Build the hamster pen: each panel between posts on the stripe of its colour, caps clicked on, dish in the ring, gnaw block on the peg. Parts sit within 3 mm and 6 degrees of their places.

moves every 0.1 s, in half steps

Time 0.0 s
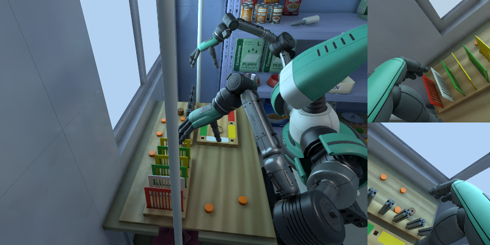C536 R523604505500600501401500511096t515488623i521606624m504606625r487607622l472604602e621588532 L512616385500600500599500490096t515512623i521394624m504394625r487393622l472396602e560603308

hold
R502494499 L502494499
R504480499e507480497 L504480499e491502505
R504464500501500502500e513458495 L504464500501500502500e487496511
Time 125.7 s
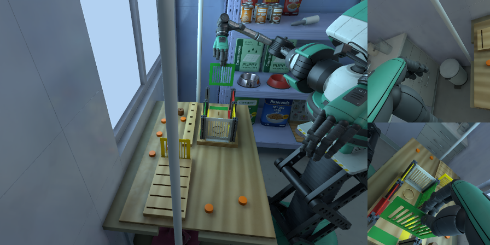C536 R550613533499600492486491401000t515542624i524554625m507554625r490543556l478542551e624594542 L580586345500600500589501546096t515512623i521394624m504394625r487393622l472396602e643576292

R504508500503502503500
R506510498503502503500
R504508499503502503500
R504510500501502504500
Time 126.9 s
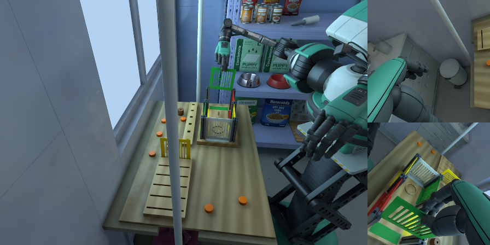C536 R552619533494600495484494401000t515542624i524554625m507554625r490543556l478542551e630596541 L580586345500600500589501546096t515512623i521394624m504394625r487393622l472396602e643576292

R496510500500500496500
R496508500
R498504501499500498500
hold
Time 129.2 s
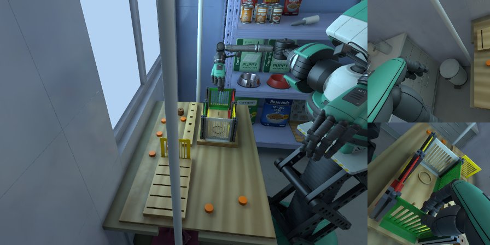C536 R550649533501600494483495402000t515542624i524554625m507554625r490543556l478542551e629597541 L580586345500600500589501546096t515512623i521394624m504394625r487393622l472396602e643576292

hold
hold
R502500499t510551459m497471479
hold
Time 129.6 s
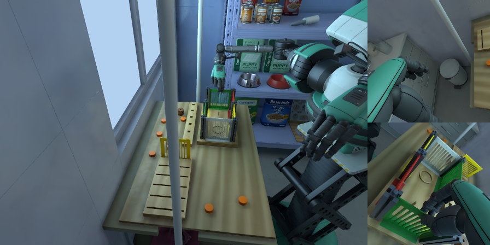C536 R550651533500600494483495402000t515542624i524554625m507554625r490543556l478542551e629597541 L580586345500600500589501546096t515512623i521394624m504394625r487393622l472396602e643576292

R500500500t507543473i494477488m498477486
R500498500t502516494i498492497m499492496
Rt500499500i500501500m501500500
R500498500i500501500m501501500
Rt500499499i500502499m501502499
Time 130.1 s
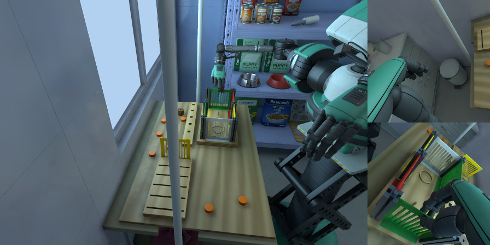C536 R550650533501600494483495402001t515539625i524556626m507556626r490543556l478542551e629597541 L580586345500600500589501546096t515512623i521394624m504394625r487393622l472396602e643576292

Rt500499499i500502499m500502499
Rt500494499i500505500m500505500r500499501l500499501
Rt500489499i500509500m499509500r500499502
Rt500492500i500507500m499507500r500498506l501498505
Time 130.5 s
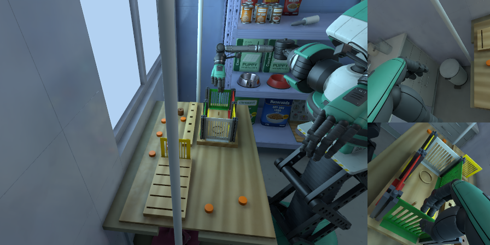C536 R550650533501600494483495402013t515534623i524561625m507561625r490542557l478541551e629597541 L580586345500600500589501546096t515512623i521394624m504394625r487393622l472396602e643576292

Rt500496501i500503500m500503500r500499504l501499504
R500488500r500499506l501499506
R500472500r500499505
R491454488m500499500r500498503l501499503
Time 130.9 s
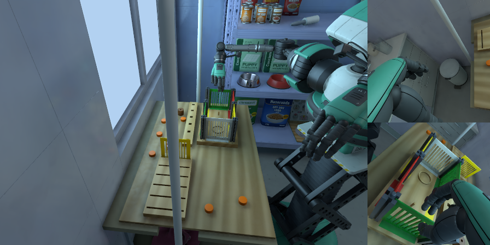C536 R550648533501600494483495402020t515529624i524564625m507564625r490541563l479539557e629597542 L580586345500600500589501546096t515512623i521394624m504394625r487393622l472396602e643576292

R483438472r500500502l500500502e485502501
R469436447r500500501l500500501
R457444424
R446458407
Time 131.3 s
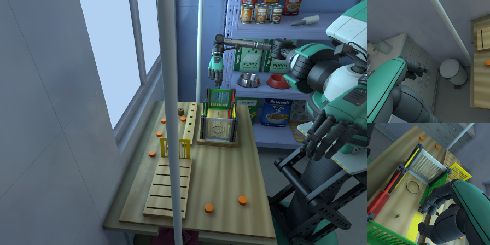C536 R545636525501600494484495402019t515530624i524564625m507564625r490540566l479539560e624596542 L580586345500600500589501546096t515512623i521394624m504394625r487393622l472396602e643576292

R443470400
R443480400498498501500
R443486400
R440490399
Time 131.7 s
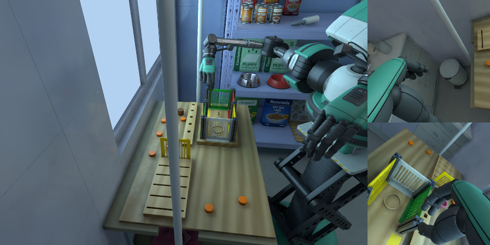C536 R530630501501600494485494401019t515530624i524564625m507564625r490540566l479539560e610593540 L580586345500600500589501546096t515512623i521394624m504394625r487393622l472396602e643576292

R440494399499500503500
R442496398
R442498398
R440500399
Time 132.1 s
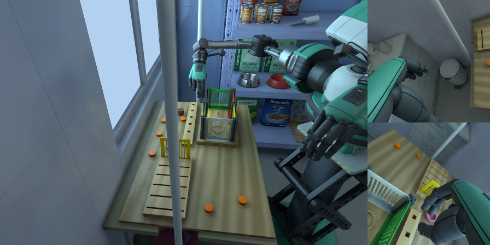C536 R517628479501600494485494401019t515530624i524564625m507564625r490540566l479539560e593590534 L580586345500600500589501546096t515512623i521394624m504394625r487393622l472396602e643576292

R440502399497500503500e420484453
R440506399e427480448
R440508399499500503500
R443518400
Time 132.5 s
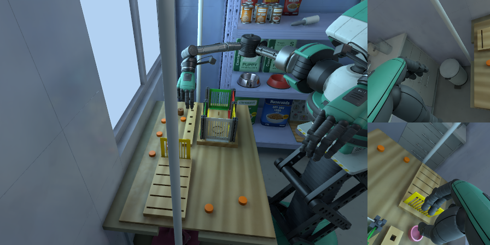C536 R504630457501600493485493401019t515530624i524564625m507564625r490540566l479539560e576586523 L580586345500600500589501546096t515512623i521394624m504394625r487393622l472396602e643576292

R444528402499498503500
R447548411
R453568421498500501500
R466582444
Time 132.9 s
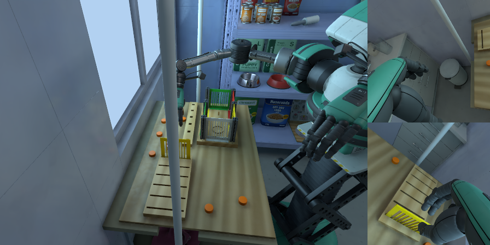C536 R492639438501600493486493401019t515530624i524564625m507564625r490540566l479539560e563589506 L580586345500600500589501546096t515512623i521394624m504394625r487393622l472396602e643576292

R477588468499500503500e479530461
R489574487
R497552499
R499530503
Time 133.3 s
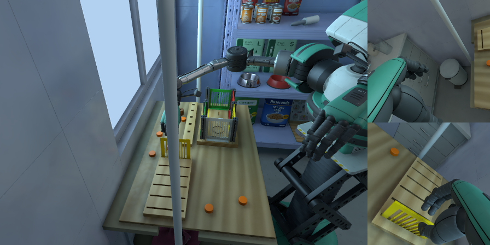C536 R489655433500600492486492401019t515530624i524564625m507564625r490540566l479539560e560595501 L580586345500600500589501546096t515512623i521394624m504394625r487393622l472396602e643576292

R499512503
hold
hold
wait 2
Rt500504500i500497500m500497500
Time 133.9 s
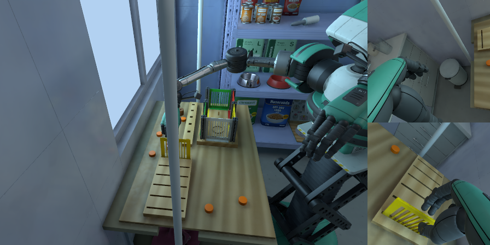C536 R489656434500600492486492401019t515530624i524564625m507564625r490540566l479539560e560595500 L580586345500600500589501546096t515512623i521394624m504394625r487393622l472396602e643576292

Rt500505500i500496500m500496500
Rt500505500i500496500m500496500
Rt500505500i500496500m500495500
Rt500505500i500496500m500495500
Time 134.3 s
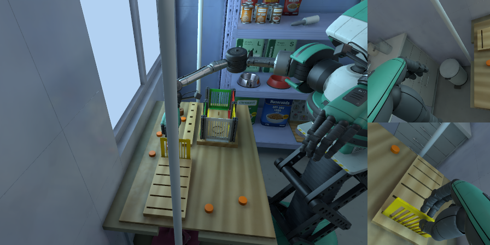C536 R489656434500600492486492401007t515536625i524559625m507558625r490540566l479539560e560595500 L580586345500600500589501546096t515512623i521394624m504394625r487393622l472396602e643576292

Rt500505500i500495500m500495500
Rt500505500i500495500m500495500
Rt499500500i500495500m499500500
Rt500504499m499498499
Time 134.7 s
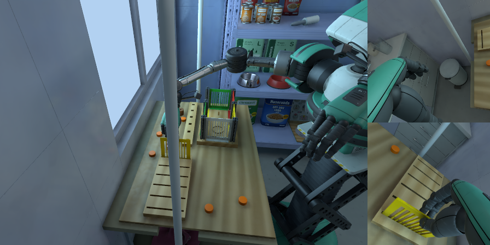C536 R489656434500600492486492401002t515538625i524555626m507555626r490540566l479539560e560595500 L580586345500600500589501546096t515512623i521394624m504394625r487393622l472396602e643576292

Rt503529487i497488495m499487493r500500498l500500499
Rt507548470i494479488m498477486r500500497l501500497
Rt510554456i492473483m497473481r500500497
R500494500t510553457r500500497l501501497
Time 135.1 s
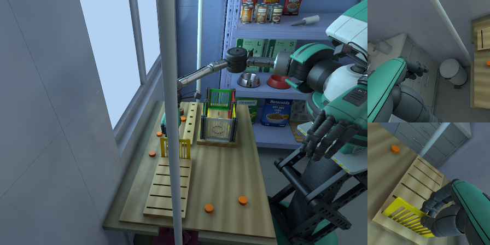C536 R489656434500600492486492401000t515541624i524553625m507554625r490540563l479539557e560595500 L580586345500600500589501546096t515512623i521394624m504394625r487393622l472396602e643576292

R500484500i492472483m497472480r500500497
R501472504r500500497l500500498
R504468509r500500497l500500498
R506466521500504500500
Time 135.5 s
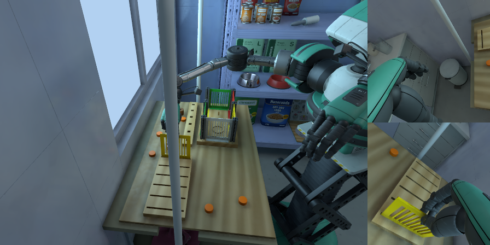C536 R489652434500600492486492401000t515542624i524554625m506554625r490540560l479540554e560594502 L580586345500600500589501546096t515512623i521394624m504394625r487393622l472396602e643576292

R508462550500510500500r500501497l500501498
R513456579500514500500e539476562
R517450596500520500500
R522450603500526500500t510552458r500501499l500501498
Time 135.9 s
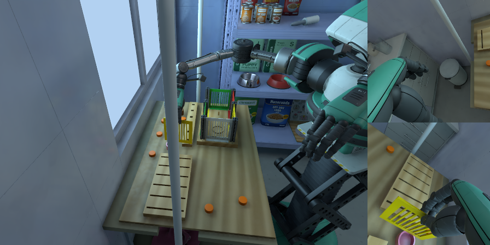C536 R492641452498600492473492404000t515542624i524554625m506554625r490541557l478541552e568589514 L580586345500600500589500546096t515512623i521394624m504394625r487393622l472396602e643576292

R522450605500530500500
R522450605499534498500
R524450604501538497500r499502499
R529452605502542499500
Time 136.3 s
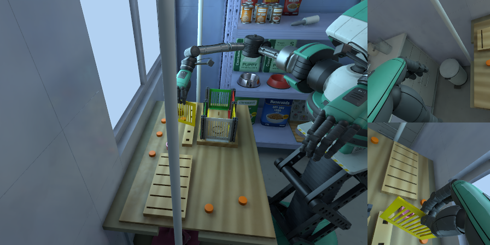C536 R498631475497600493449492415000t515542624i524554625m506554625r490543556l478542551e584588529 L580586345500600500589500546096t515512623i521394624m504394625r487393622l472396602e643576292

R531450604500548500500
R534450602500552500500
R537452599501554497500
R540454594501556497500
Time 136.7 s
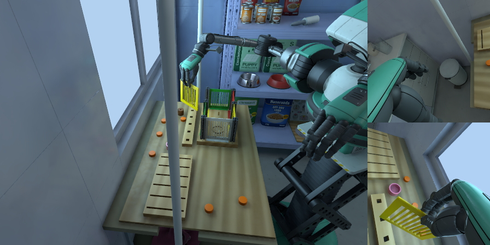C536 R507620497494600494420492441000t515542624i524554625m506554625r490543556l478542551e602591538 L580586345500600500589500546096t515512623i521394624m504394625r487393622l472396602e643576292

R543458586502558499500e572520520
R547462579500558500500e568522515
R552470570499558498500e564520510
R558474557499558498500e560516507
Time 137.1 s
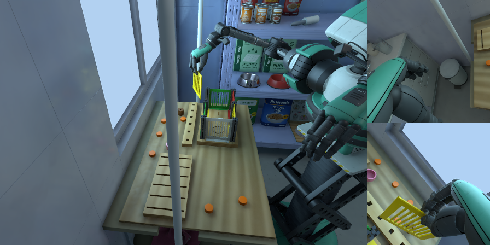C536 R518613513493600496402492481000t515542624i524554625m506554625r490543556l478542551e618595541 L580586345500600500589500546096t515512623i521394624m504394625r487393622l472396602e642576292

R563482542501556497500e557514504
R557492527501548497500e548512503
R540504510502532499500e534508500
R523512500500516500500e520504501
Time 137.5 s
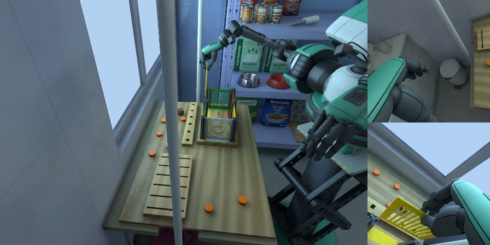C536 R528612518492600499401493510000t515542624i524554625m506554625r490543556l478542551e629598541 L580586345500600500589501546096t515512623i521394624m504394625r487393622l472396602e642576292

R507508497499506498500e506502500
R502502499
hold
hold
R500500500
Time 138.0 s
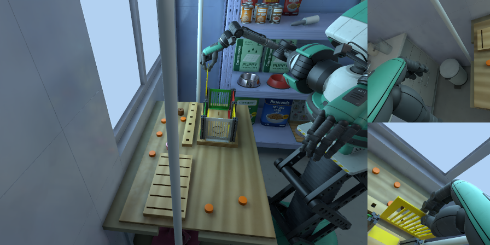C536 R529613518493600499401493513000t515542624i524554625m506554625r490543556l478542551e630598541 L580586345500600500589501546096t515512623i521394624m504394625r487393622l472396602e642576292

R501506502497502499500
R501510504496502500500
R502510506496502500500t510552459i492471482
R502510506496502500500
